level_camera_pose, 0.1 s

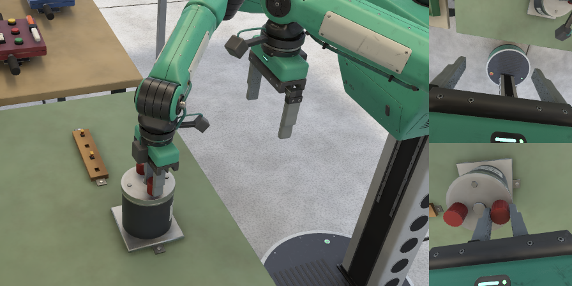R -51 760 852, -2 100 0, 50 0 -87, 29. L 144 514 785, 0 100 0, -39 0 92, 110. Camera 914, 6 60 80, 100 -10 0
R487690463498600500550500413029 L536629446500600500461500592110

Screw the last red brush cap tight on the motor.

R488690464498600501503501400000 L536628447
